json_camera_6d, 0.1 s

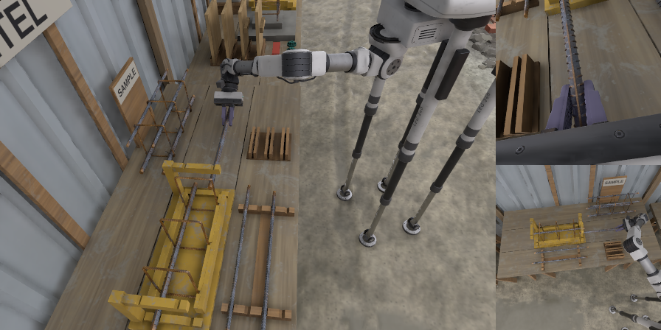R -82 -169 1242, -6 100 -5, -99 -5 13, 16. Base. Camera 873, -7 -66 -75
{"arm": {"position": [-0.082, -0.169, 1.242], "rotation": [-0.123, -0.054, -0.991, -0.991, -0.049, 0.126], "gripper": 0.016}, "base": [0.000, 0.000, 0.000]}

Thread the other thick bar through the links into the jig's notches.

{"arm": {"position": [-0.086, -0.130, 1.215], "rotation": [-0.123, -0.092, -0.988, -0.991, -0.045, 0.128], "gripper": 0.000}, "base": [0.000, 0.000, 0.000]}
